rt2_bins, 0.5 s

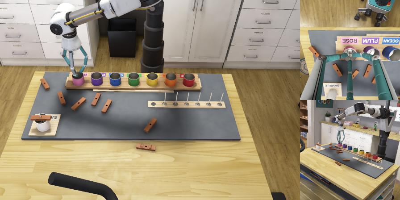R -222 -592 952, 0 0 -100, 97 -24 0, 19, tips 0 -16 200, 14 8 200, -14 8 200. Base. Camera 334 -1473 1818, -15 67 -72, 97 26 3

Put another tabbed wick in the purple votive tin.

0 134 128 158 128 128 128 227 128 128 128 128 128 128 128 128 128 128 128 128
